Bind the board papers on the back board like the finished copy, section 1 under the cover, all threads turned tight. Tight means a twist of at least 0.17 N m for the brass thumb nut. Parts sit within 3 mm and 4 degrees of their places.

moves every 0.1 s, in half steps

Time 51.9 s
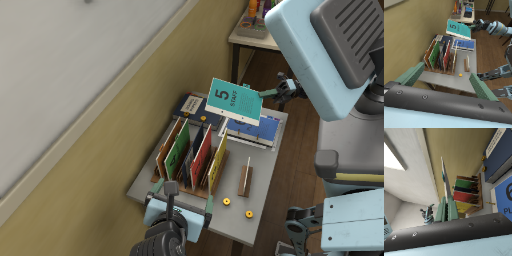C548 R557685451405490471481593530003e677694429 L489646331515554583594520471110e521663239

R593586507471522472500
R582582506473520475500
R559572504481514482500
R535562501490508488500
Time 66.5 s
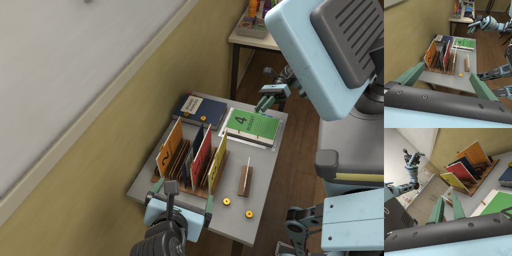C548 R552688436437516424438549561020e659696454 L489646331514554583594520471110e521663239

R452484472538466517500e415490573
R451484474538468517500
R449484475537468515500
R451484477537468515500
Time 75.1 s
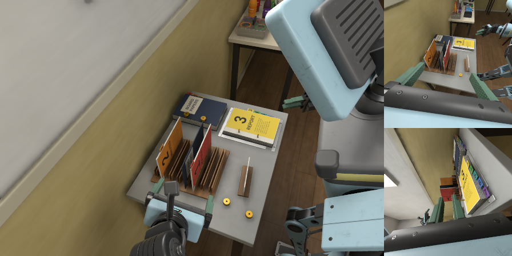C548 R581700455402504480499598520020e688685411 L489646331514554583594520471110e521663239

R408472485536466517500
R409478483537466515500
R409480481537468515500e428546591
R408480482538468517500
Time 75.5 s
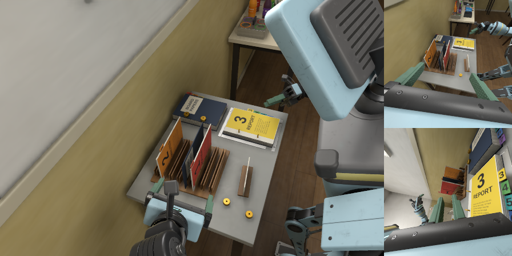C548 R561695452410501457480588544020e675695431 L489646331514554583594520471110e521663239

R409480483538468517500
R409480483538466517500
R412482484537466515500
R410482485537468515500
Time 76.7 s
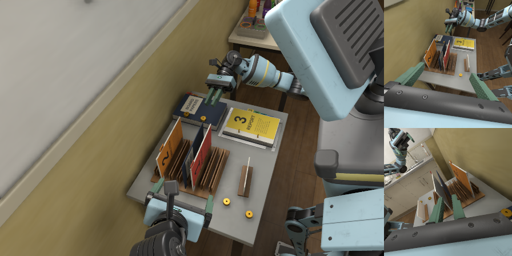C548 R504684443457534416417520551020e599689470 L489646331514554583594520471110e521663239

R414484490537470515500
R419492486530474514500
R425506480522482510500
R436516478514490507500
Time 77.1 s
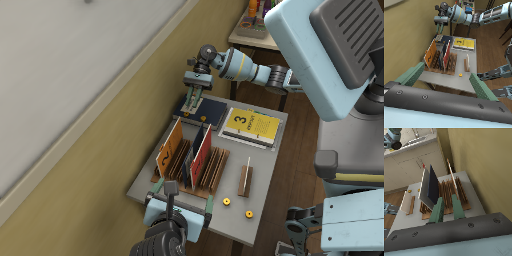C548 R486683440469549418407502536020e576677467 L489646331514554583594520471110e521663239

R450520479
R468518485
hold
hold
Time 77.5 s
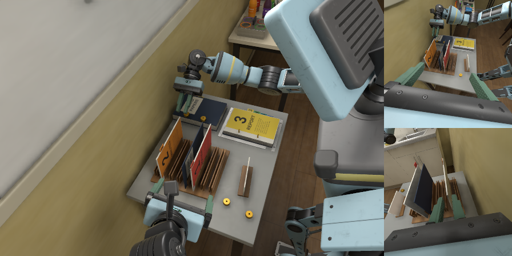C548 R479686436470551419406500535020e569674463 L489646331515554583594520471110e521663239

R500500500
hold
R498504494
R495510485502500499500
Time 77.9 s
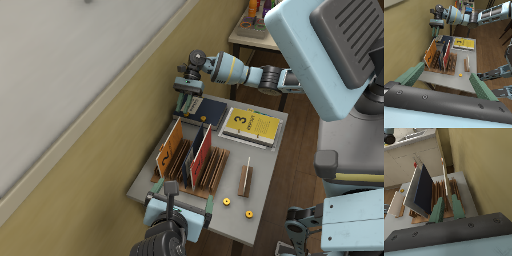C548 R479686436470551419406500535020e569675463 L489646331514554583594520471110e521663239

R493518474
R491520468
R489520469
R489516472
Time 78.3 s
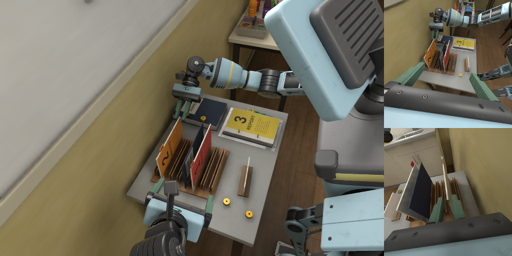C548 R477690430470551420406500535020e568676460 L489646331515554583594520471110e521663239

R493512482
R498506491
hold
R500500500
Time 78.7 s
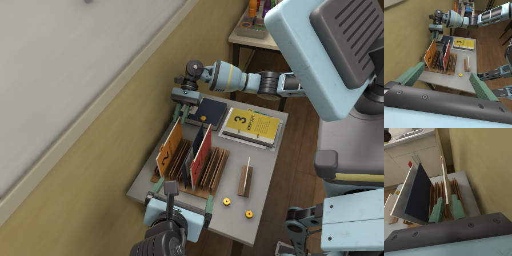C548 R476692427470551420406500535020e568677459 L489646331514554583594520471110e521663239

R500500500500500500480
hold
R500500500
hold
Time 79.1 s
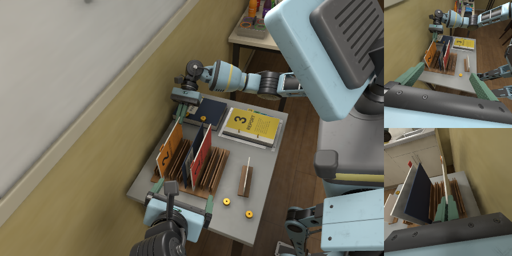C548 R476692427470551420406500535003e568677459 L489646331514554583594520471110e521663239

hold
hold
R502476506
R505450515497500500500
R508414522488500505500
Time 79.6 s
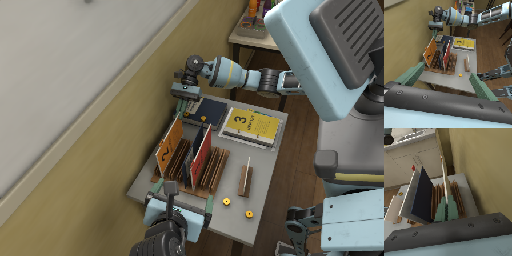C548 R477685429470550419406500535003e567675460 L489646331515554583594520471110e521663239

R511394525478500508500
R510382523466500513500e497488505
R508382522456500517500
R510388521449502518500
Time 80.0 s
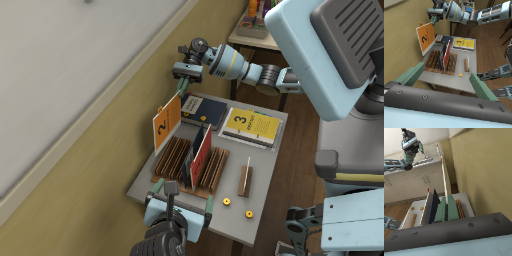C548 R479660434466524409406500535003e567673462 L489646331515554583594520471110e521663239

R517394522446504515500
R545428525450510503500
R572468528455518491500
R593506528459524480500
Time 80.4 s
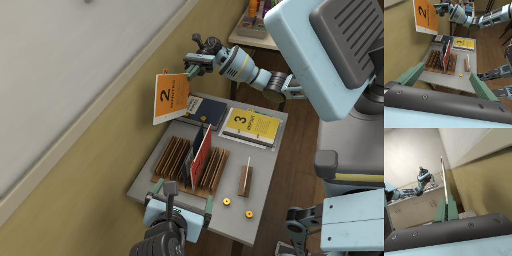C548 R489648439456492411411514543003e576682462 L489646331515554583594520471110e521663239

R603526525462526472500
R607536523464526470500e647582489
R605536523464526470500e646566479
R603540522465526469500e651552473
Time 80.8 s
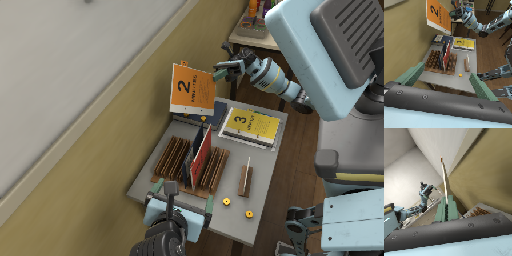C548 R509654444438483424425542552003e607700461 L489646331515554583594520471110e521663239

R603542522465524469500
R602550520465526472500
R601558516465526472500
R598568513465526472500
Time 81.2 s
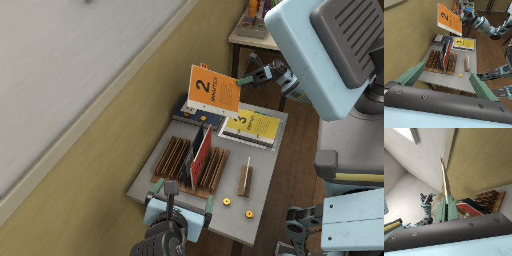C548 R534666449418481445451572549003e640706451 L489646331515554583594520471110e521663239

R596574510467526471500
R594578508467526471500
R594582508467524471500
R592584508466524473500
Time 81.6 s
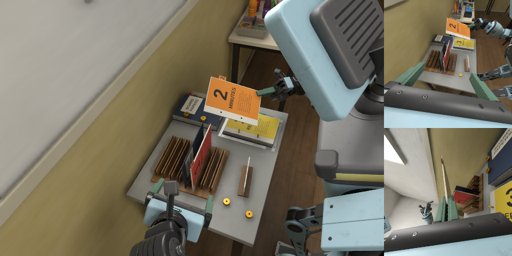C548 R554683451407490466477591535003e668701431 L489646331515554583594520471110e521663239

R592584508468526472500e579458389
R589580505469524474500
R582576503471522475500
R559568504479516481500
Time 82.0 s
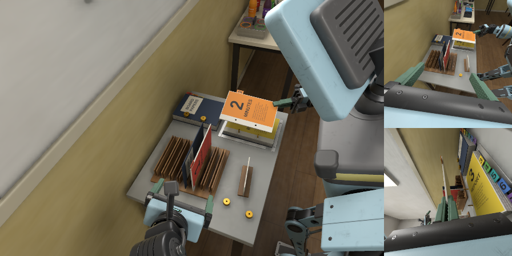C548 R571698452402501482498598518003e683691410 L489646331514554583594520471110e521663239

R538560504488510489500
R520552501493504495500
R508542501496502498500
R502524499
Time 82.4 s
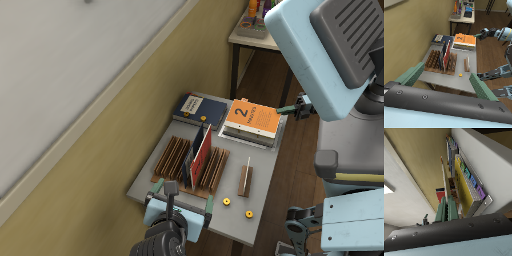C548 R576710452401506487504599511003e683690404 L489646331515554583594520471110e521663239

R500508500
hold
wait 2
R499506498
R497514500
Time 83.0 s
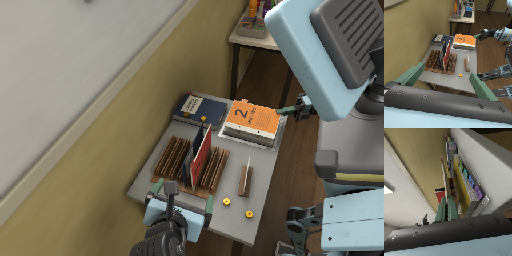C548 R576710452401506487504599511003e683690404 L489646331514554583594520471110e521663239

R497520500
R500522500
R502522499
R500520497
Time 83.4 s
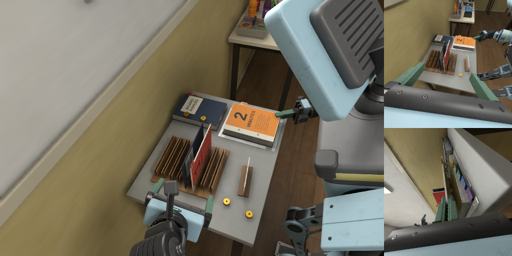C548 R576715452401506487504599511003e681692403 L489646331515554583594520471110e521663239

R499512498
R500504500
hold
hold
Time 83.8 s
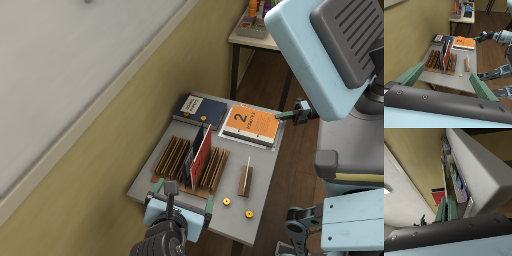C548 R576717452401506487504599511003e681692403 L489646331514554583594520471110e521663239

R500498500500500500510
R500498500500500500506
R500500500
hold
hold
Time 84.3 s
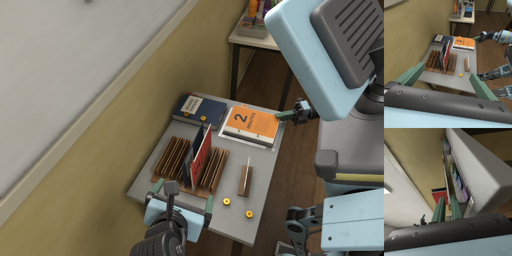C548 R576717452401506487504599511013e681692403 L489646331515554583594520471110e521663239

hold
hold
hold
R510498505
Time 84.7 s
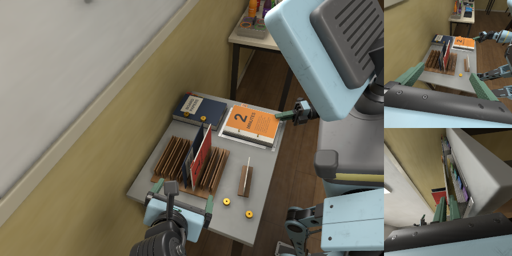C548 R576716452401506487504599511009e681692403 L489646331515554583594520471110e521663239

R529496512
R545492519500500500511
R552486521
R538462517501498502500
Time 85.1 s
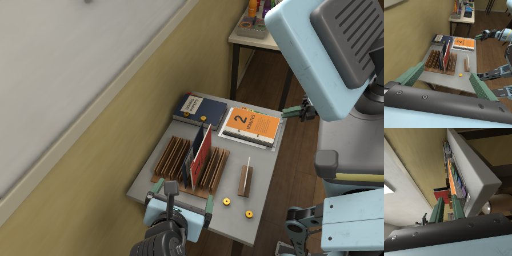C548 R586714456401506487504599511020e684689403 L489646331515554583594520471110e521663239

R517424507
R486410493510490505500
R460432482525478510500
R441458477534470515500
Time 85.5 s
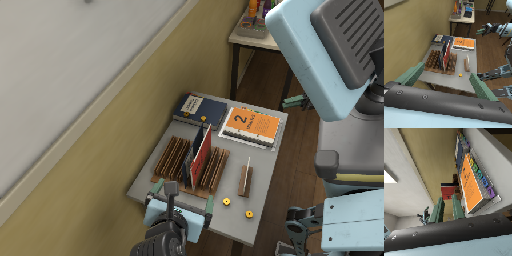C548 R581698454403503477497597524020e687686408 L489646331514554583594520471110e521663239

R434472475536468517500
R434478472536466517500
R435480471538466517500e449540573
R435480474538468517500
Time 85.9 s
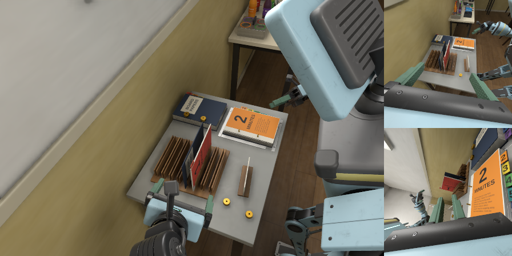C548 R569694449410501456480588544020e678694424 L489646331514554583594520471110e521663239

R437482476537468515500
R437482473537466515500
R438482474537466515500
R437484476538468517500
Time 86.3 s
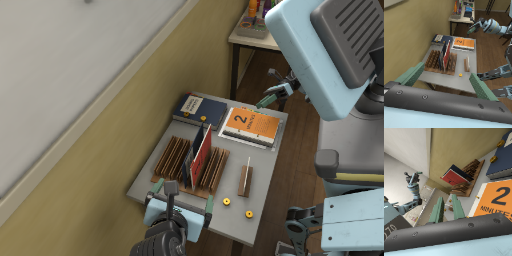C548 R553689443425507434454567559020e665699442 L489646331514554583594520471110e521663239

R438484477537468515500
R438484477537468515500
R438484477537468515500
R438484477537468515500
